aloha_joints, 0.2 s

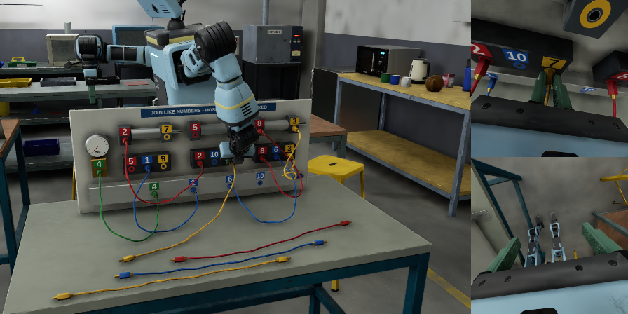R joints 97 35 -78 121 -85 100 -94, 346 -120 326, 0 0 -100, 0 -100 0, 110. L joints -3 115 -100 126 9 41 -27, -94 374 170, -6 -78 -63, -100 7 1, 14. Torso joints 515. Base. Camera 395 1834 671, -31 -90 -30, -95 32 1
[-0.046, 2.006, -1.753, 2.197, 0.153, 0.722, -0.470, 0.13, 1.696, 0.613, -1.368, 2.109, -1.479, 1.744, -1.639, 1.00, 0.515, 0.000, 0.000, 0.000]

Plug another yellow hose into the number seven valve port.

[-0.045, 2.006, -1.755, 2.193, 0.156, 0.720, -0.472, 0.00, 1.696, 0.612, -1.368, 2.109, -1.479, 1.744, -1.638, 1.00, 0.515, 0.000, 0.000, 0.000]
